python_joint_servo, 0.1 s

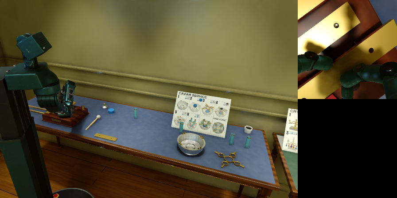R joints -87 42 79 38 -102 102, 47 558 96, 6 24 -97, 100 -9 4, 23, tips 0 -32 139, -1 -1 125, -22 13 138. Torso joints 594. Base. Camera 408 -1104 956, 18 88 -44, 98 -19 3
arm.servo_j([-1.524, 0.731, 1.384, 0.666, -1.786, 1.774])
arm.gripper.move(0.023)
arm.move_thumb(0.000, -0.032, 0.139)
arm.move_index(-0.001, -0.001, 0.125)
arm.move_middle(-0.022, 0.013, 0.138)
torso.move(0.594)
base.move(0.000, 0.000, 0.000)

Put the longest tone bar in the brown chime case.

arm.servo_j([-1.523, 0.728, 1.380, 0.665, -1.783, 1.773])
arm.gripper.move(0.007)
arm.move_thumb(0.000, -0.013, 0.126)
arm.move_index(-0.001, 0.000, 0.125)
arm.move_middle(-0.004, -0.007, 0.119)
